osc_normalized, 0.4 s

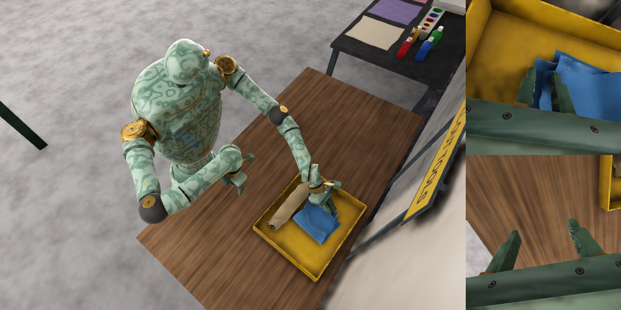R 425 -103 162, 0 0 -100, 100 -4 0, 70. L 776 121 26, 70 -5 -71, 0 -100 7, 22. Base. Camera 769 -437 1106, -39 39 -83, 76 65 -5

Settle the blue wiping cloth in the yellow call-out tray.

[0.000, 0.000, 0.000, 0.000, 0.000, 0.000, -0.27, -0.163, 0.044, 0.331, 0.086, 0.263, -0.015, 0.60, 0.000, 0.000, 0.000]
